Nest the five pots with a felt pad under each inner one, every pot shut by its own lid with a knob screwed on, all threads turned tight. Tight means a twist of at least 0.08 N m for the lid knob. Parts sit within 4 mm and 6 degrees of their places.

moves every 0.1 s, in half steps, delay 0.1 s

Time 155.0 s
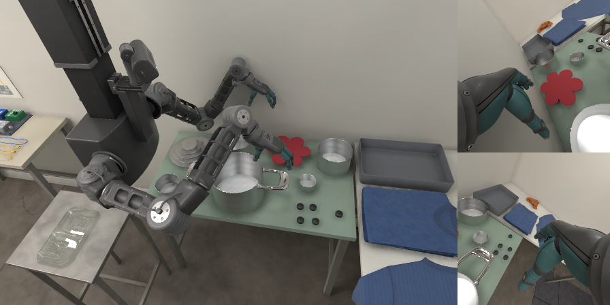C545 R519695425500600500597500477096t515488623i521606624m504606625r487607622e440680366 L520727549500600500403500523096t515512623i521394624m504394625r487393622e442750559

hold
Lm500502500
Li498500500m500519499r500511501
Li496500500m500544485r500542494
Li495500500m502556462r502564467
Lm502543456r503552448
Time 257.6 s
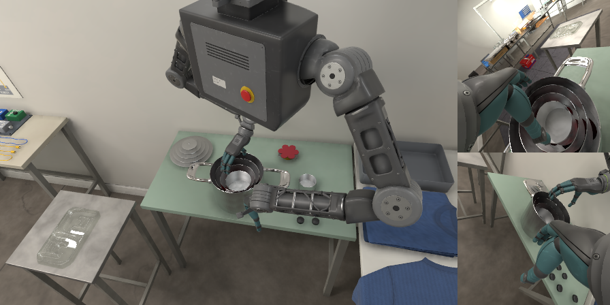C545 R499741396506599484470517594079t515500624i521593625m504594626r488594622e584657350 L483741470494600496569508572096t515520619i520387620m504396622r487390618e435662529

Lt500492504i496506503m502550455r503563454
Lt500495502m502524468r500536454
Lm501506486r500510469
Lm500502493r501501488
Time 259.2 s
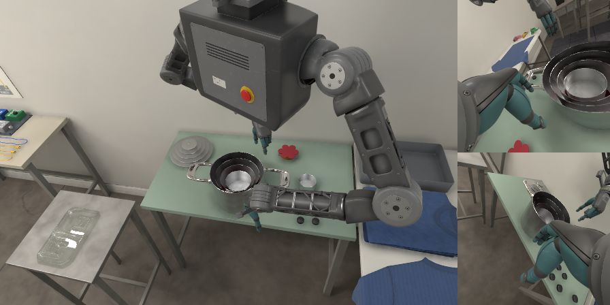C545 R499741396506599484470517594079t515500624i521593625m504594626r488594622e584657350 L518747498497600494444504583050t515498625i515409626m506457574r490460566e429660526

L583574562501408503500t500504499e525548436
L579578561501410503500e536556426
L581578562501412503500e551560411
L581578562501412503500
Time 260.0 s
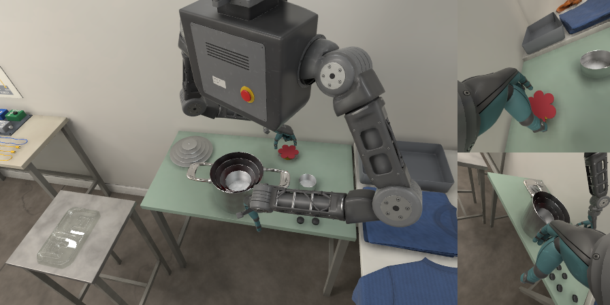C545 R499741396506599484470517594079t515500624i521593625m504594626r488594622e584657350 L548775522501600492402500480057t515502624i515404626m506456574r490460566e453679494

L508522507502490501500
hold
hold
hold
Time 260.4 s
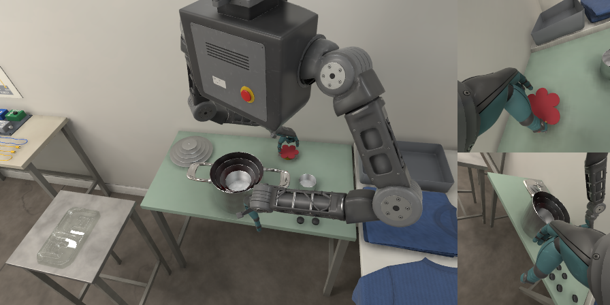C545 R499741396506599484470517594079t515500624i521593625m504594626r488594622e584657350 L549779524502600493404500472057t515502624i515404626m506456574r490460566e457680493

hold
L501512498
L501524496500498500500
L501528498
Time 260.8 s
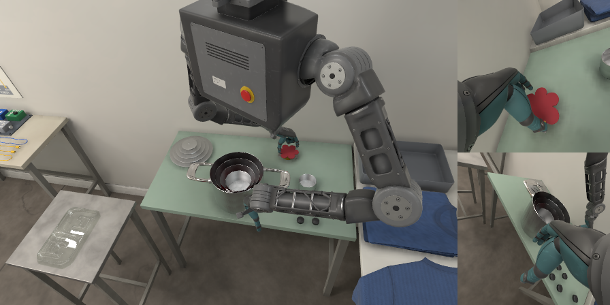C545 R499741396506599484470517594079t515500624i521593625m504594626r488594622e584657350 L550782523502600493404500472057t515502624i515404626m506456574r490460566e458680493

L501524498t500493500i500504499
L499514502t500487500i500510499
L500508500t500494500i500504500
Lt500495500i500506500
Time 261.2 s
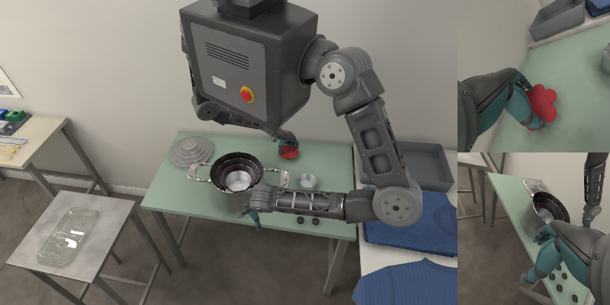C545 R499741396506599484470517594079t515500624i521593625m504594626r488594622e584657350 L550785523502600493404500472046t515494624i515410625m506456574r490460566e460680494

L500504500
Lt500493500i500510500m500500498r500500498
Lt501488500i501513500m500500497r500500497
Lm500500497
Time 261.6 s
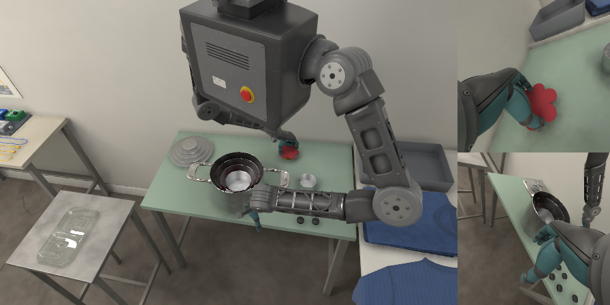C545 R499741396506599484470517594079t515500624i521593625m504594626r488594622e584657350 L550785523502600493404500472045t515494624i515412625m506456573r490460564e460680495

Lt501486500i501513500m500500497r500500497
Lt500487500m500500497r500500497
Lm500500497
Lm500500497r500500497
hold
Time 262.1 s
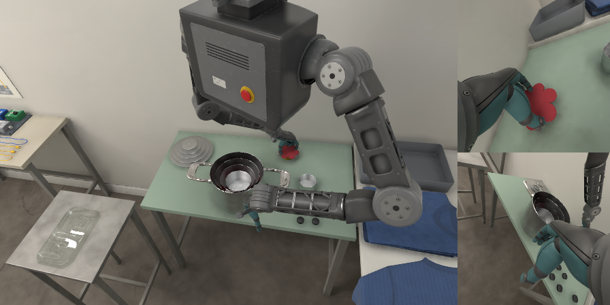C545 R499741396506599484470517594079t515500624i521593625m504594626r488594622e584657350 L550785523502600493404500472044t515493624i515412625m506456568r490460560e460680495

Lm500500497r500499497
hold
Lm500500497r500499498
L500492500
L500474500
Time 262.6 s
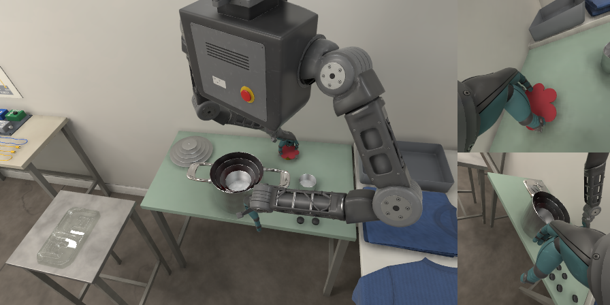C545 R499741396506599484470517594079t515500624i521593625m504594626r488594622e584657350 L550785523502600493404500472044t515493624i515412625m506456565r490459557e460680494

L491450495500506500500m500499498r500499499
L478430484500520500500
L460416468500536500500
L444410453500552500500
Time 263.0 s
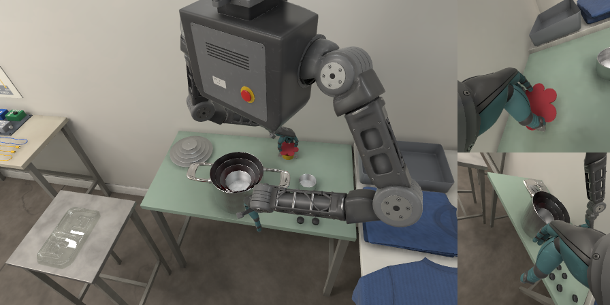C545 R499741396506599484470517594079t515500624i521593625m504594626r488594622e584657350 L547775521501600493402500480045t515493624i515412625m506455563r490458556e448678495

L433408441500562500500e401452573
L425408438498568499500e411444581
L424410436498570499500e424440585
L422416435498572499500e439436585
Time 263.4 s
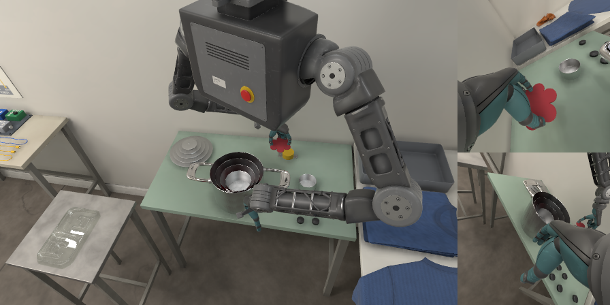C545 R499741396506599484470517594079t515500624i521593625m504594626r488594622e584657350 L534756510498600494402499522045t515493624i515412625m506455562r490458556e430668510

L417428431498576499500e456438578
L410446427498584499500e470446566
L403468423498588499500
L400486418498592499500
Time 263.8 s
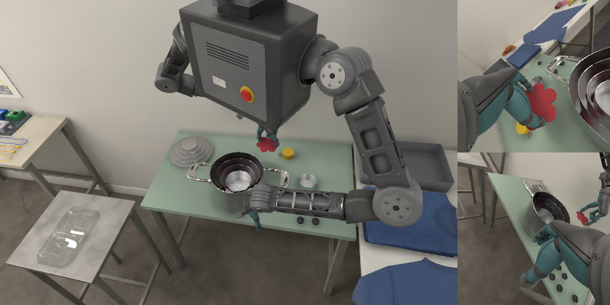C545 R499741396506599484470517594079t515500624i521593625m504594626r488594622e584657350 L517743496495600496428499569045t515493624i515412625m506455562r490458556e422657523

L398496417498594499500
L398500417498594499500
L402510420500590500500
L408526426500584500500
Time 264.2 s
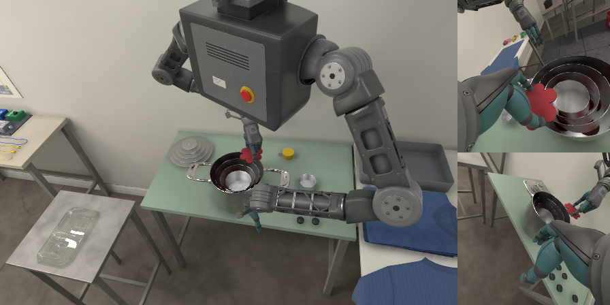C545 R499741396506599484470517594079t515500624i521593625m504594626r488594622e584657350 L497742479493600499483500599045t515493624i515412625m506455562r490458556e423655526

L430552442500566500500
L457582465500542500500
L480592483500520500500
L496582494
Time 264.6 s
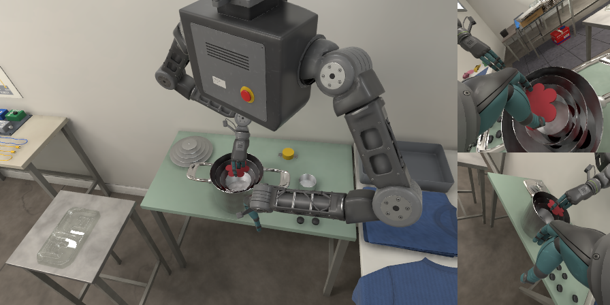C545 R499741396506599484470517594079t515500624i521593625m504594626r488594622e584657350 L484754469493600502523500597045t515493624i515412625m506455562r490458556e428662522

L501554498
L502526501
hold
hold
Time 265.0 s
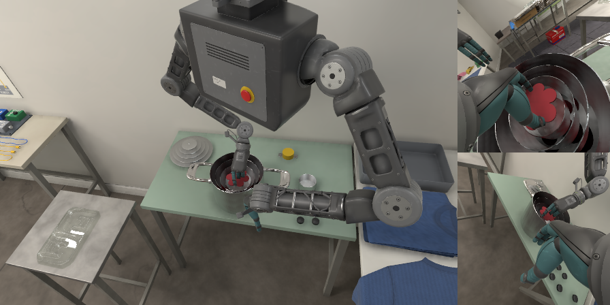C545 R499741396506599484470517594079t515500624i521593625m504594626r488594622e584657350 L484764469493600502524500597045t515493624i515412625m506455562r490458556e431665520

L500500500
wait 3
L500514500
L500530500t502487500i500513500r500499500
L500548500
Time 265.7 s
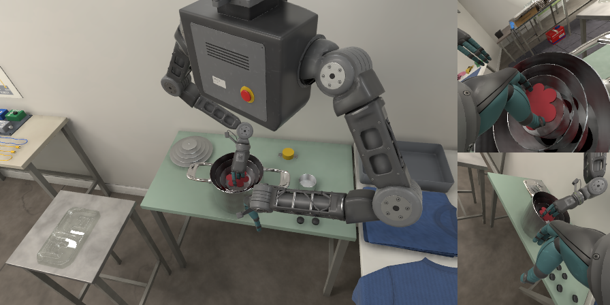C545 R499741396506599484470517594079t515500624i521593625m504594626r488594622e584657350 L484767469493600502524500597045t515493625i515412625m506455562r490457556e432666519

L500556500
L498566499
L499568497
L501556498t499488499
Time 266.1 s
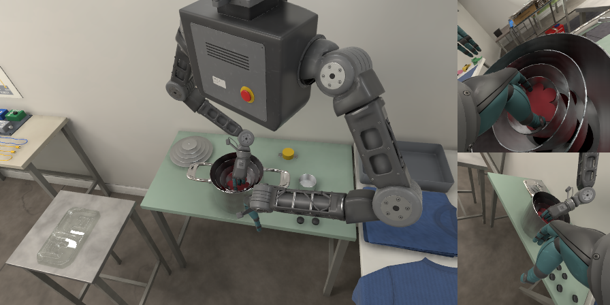C545 R499741396506599484470517594079t515500624i521593625m504594626r488594622e584657350 L484779469493600502524500597044t516493625i514412625m506455562r490457556e437670515

L500538500t500491500i501510500
L500518500t500497500i500503500
L498506499t501501500i500499500
Lt501503500i500497500
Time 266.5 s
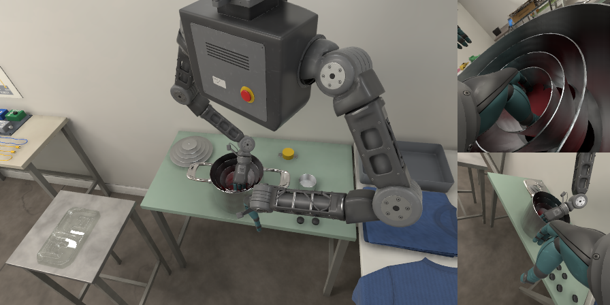C545 R499741396506599484470517594079t515500624i521593625m504594626r488594622e584657350 L484784469493600502524500597046t516494625i514411625m506455562r490457556e440672513

Lt500504500i500495500
Li500496500
Lm500500501r500501501
Lm500501502r500501502
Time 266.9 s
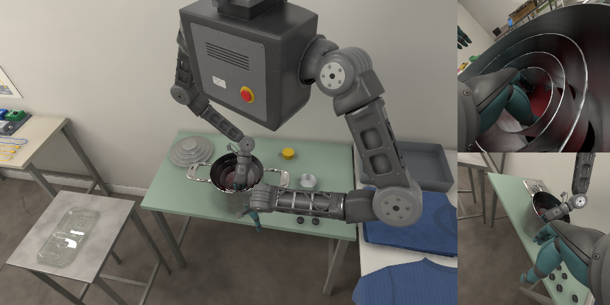C545 R499741396506599484470517594079t515500624i521593625m504594626r488594622e584657350 L484784469493600502524500597052t516498625i514407625m506456564r490458557e440672513

Lt500501500
Li500499500
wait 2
L500498500
L500482500
L500462500e479488508
L500448500
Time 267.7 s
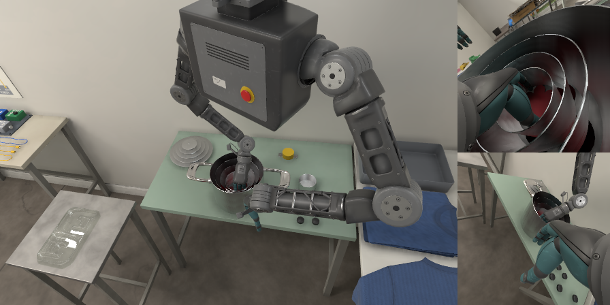C545 R499741396506599484470517594079t515500624i521593625m504594626r488594622e584657350 L484782469493600502524500597052t516498625i514407625m506456564r490458558e438671514

L500446500
L500464500
L500486500
Lm500500504r500501503
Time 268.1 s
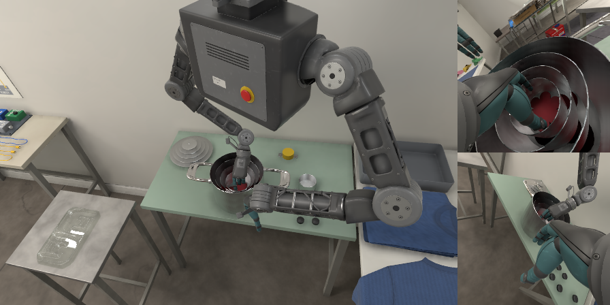C545 R499741396506599484470517594079t515500624i521593625m504594626r488594622e584657350 L484773469493600502524500597052t516498625i514406625m506456564r490458558e434668516

Lm500500505r500501504
L500500500r500501503
hold
hold
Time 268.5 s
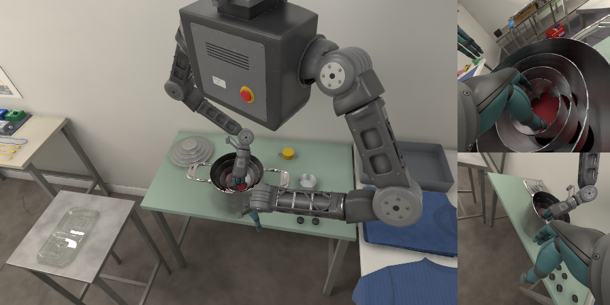C545 R499741396506599484470517594079t515500624i521593625m504594626r488594622e584657350 L484773469493600502524500597052t516498625i514406625m506456569r490459561e434668516

L500470500
L500436500
L503406503500498500500t499501500m500500501r500500501
L508394502499494502500t499507500i500495500m500501503r500501503
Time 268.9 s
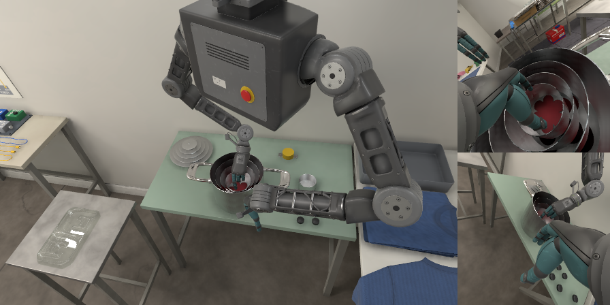C545 R499741396506599484470517594079t515500624i521593625m504594626r488594622e584657350 L484763469493600502524500597052t516499625i514406625m506456569r490459562e430664519

L527394502500482500500t499514498i501488498m500500504r500501504
L548406501498464499500
L585438502498436499500m500500502
L617470502500414500500i500498500r500500501
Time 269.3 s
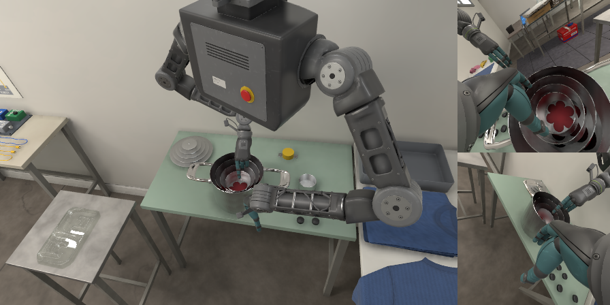C545 R499741396506599484470517594079t515500624i521593625m504594626r488594622e584657350 L493744469494600500499500600071t515512623i515395623m506456573r490460565e425659523

L637492500501402498500m500500501e500530441
L639500498501398498500e503538417
L639502500501398498500e509544394
L639502500503398497500
